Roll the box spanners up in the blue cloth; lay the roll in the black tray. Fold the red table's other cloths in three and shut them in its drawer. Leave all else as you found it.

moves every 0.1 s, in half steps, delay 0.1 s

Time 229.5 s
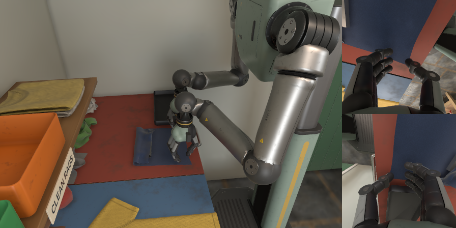C533 R509667486497600500405497470025t500478644i523521647m500521647r477521646e583630536 L511666437497600500595503530027t500523645i523478646m500478646r477478646e562623375

Rm500501500
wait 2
R500502500 L503502501
R499506503 L503506503499500498500
R497510505499500498500 L501510504
R497510505 L501510504501500497500
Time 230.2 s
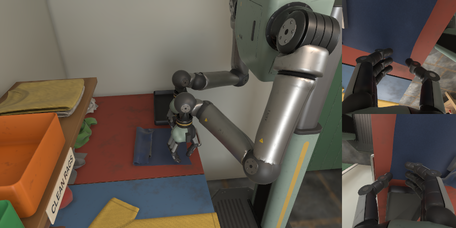C533 R508668487498600500405498470028t500477645i523522647m500522647r477521646e583630536 L511668438497600500596503529028t500524645i523478646m500478647r477478646e563623377

R497510503499500498500 L501510504501498497500
R497510503501500497500 L501510504e512508517
R497510505 L499510504499500498500e515508518
R497508505 L501508504e514508516
hold
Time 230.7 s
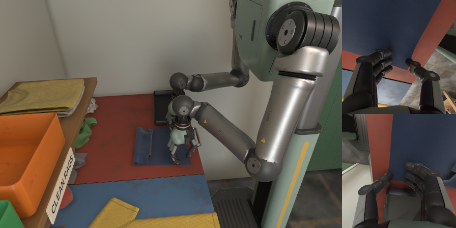C533 R507671488499600500405499470028t500477645i523522647m500522647r477521646e583630534 L511671439500600500595500530028t500524645i523478646m500478647r477478646e565625380

R502500499 L503500501500500500500
hold
hold
hold
R503500501 L503502501
R503502501
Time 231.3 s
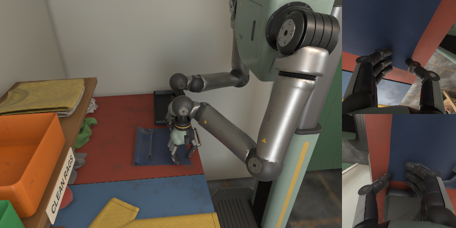C533 R507671488499600500405499470028t500477645i523522647m500522647r477521646e583630534 L511671439500600500595500530028t500524645i523478646m500478647r477478646e566625381

R502504499 L502504499
R500504500
R502504499499500498500
Ri500501500
R502502499
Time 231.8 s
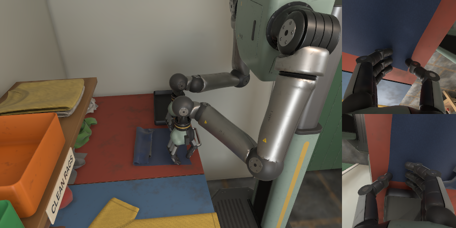C533 R507672488500600500405500470028t500476645i523521647m500522647r477521646e583630534 L511672439500600500595500530027t500523645i523478646m500478646r477478646e566626381

hold
L502502499
Rt500502500i500499500m500498500r500499500 Lt500499500i500501500m500501500r500501500
Rt500504499 L500502500t500497499
Rt500510497i500495499m500495499r500495499 Lt500490497i500504499m500505499r500505499
R500502500t500516494i500492498m500492498r500492498 Lt500485495i500507498m500508498r500508498
Rt500513495 L502502499t500485495i500508498m500508498r500508498
R502502499t500506498r500496499 L502502499t500491497
